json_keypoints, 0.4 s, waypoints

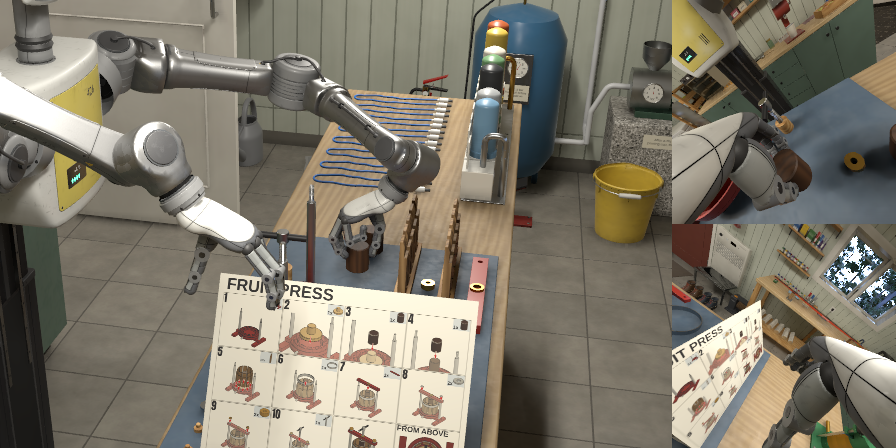R 536 -424 363, 0 0 -100, 100 0 0, 104, tips 9 -10 133, 25 112 135, 7 113 135, -11 113 131. L 617 221 100, 0 0 -100, 98 21 0, 39, tips 14 -23 134, 26 -79 135, 6 -78 135, -11 -44 64. Base. Camera 898 -1660 1110, -15 88 -45, 98 18 2
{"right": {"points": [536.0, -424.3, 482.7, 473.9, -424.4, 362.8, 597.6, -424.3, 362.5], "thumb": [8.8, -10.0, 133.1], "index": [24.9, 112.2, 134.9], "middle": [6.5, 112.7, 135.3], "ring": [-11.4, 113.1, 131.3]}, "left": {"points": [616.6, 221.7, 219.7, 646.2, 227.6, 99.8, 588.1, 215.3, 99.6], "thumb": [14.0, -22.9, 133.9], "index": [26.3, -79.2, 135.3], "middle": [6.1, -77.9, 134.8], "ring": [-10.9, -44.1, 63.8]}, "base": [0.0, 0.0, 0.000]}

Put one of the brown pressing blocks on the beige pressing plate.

{"right": {"points": [536.7, -426.1, 481.9, 474.5, -426.0, 362.1, 598.2, -426.0, 361.7]}, "left": {"points": [618.0, 132.1, 273.9, 640.4, 136.5, 153.9, 595.9, 127.1, 153.9], "thumb": [14.0, -37.1, 131.0], "index": [24.4, -71.2, 133.4], "middle": [7.1, -71.5, 132.9], "ring": [-10.9, -45.6, 60.5]}, "base": [0.1, -0.1, 0.000]}
